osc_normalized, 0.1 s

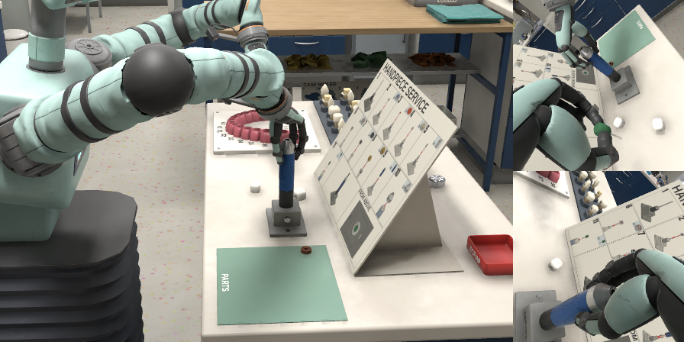R 496 -82 142, 0 0 -100, 72 70 0, 23, tips 13 21 104, 20 57 105, 5 57 105. L 455 129 185, 0 0 -100, -34 94 0, 4, tips 15 -27 90, 16 -48 92, 5 -38 54. Base. Camera 367 -1280 642, 6 91 -40, 100 -6 0

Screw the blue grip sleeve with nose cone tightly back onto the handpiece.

[-0.009, 0.001, -0.002, -0.006, 0.014, -0.252, 0.79, 0.000, 0.000, 0.000, 0.000, 0.000, 0.000, 0.000, 0.000, 0.000, 0.000, 0.000, 0.000, 0.000, 0.000, 0.000, 1.00, 0.000, 0.000, 0.000, 0.000, 0.000, 0.000, 0.000, 0.000, 0.000, 0.000, 0.000, 0.000]
